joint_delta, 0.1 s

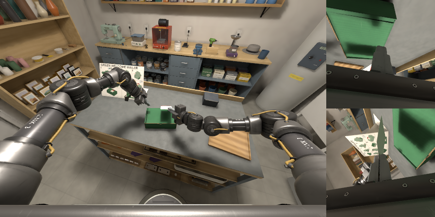R joints 66 33 -105 107 17 -39 -4, 610 -44 181, 76 56 -35, -42 1 -91, 0. L joints 83 16 -97 51 -56 18 37, 692 106 148, 12 -47 -87, 99 -1 14, 0. Torso joints 827. Base. Head 0 47. Camera 130 0 702, 68 0 -73, 0 -100 0

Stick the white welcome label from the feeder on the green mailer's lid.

R475465492470531502476499 L500499500500500500501500 B500500500
